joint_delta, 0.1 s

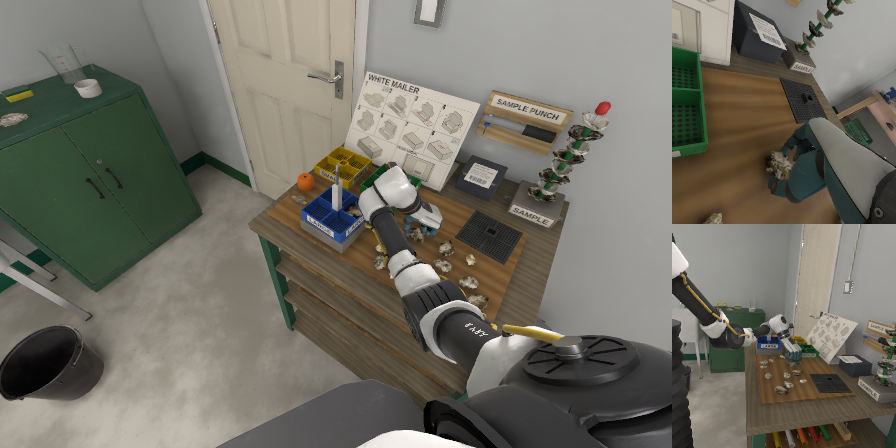R joints 28 16 61 -22 -97 98, 464 -470 32, 0 2 -100, -32 -95 -2, 24, tips 15 17 124, 15 68 125, 6 43 71, -10 40 64, -21 39 57. Torso joints 445. Base. Head -24 49. Camera 64 -36 694, 60 -26 -76, -41 -91 0

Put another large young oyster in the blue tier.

R500500500500500500485t500512499i501490498m500500497r500500497l501500498
